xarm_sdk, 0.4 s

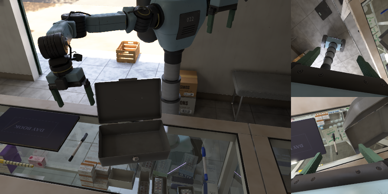R 288 -690 1176, 13 13 -98, 67 72 18, 110. L 351 -67 1343, 0 0 -100, 0 -100 0, 110. Camera 977 -870 1660, -68 47 -57, 57 82 0
right.set_servo_cartesian([288.1, -690.2, 1176.1, 169.4, 0.6, 136.6])
right.set_gripper_position(850)
left.set_servo_cartesian([350.8, -66.8, 1343.4, 179.9, 0.0, 0.1])
left.set_gripper_position(850)

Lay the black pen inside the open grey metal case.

right.set_servo_cartesian([298.1, -702.3, 1138.4, 171.4, -0.8, 133.8])
left.set_servo_cartesian([350.7, -66.6, 1343.6, 180.0, 0.0, 0.0])
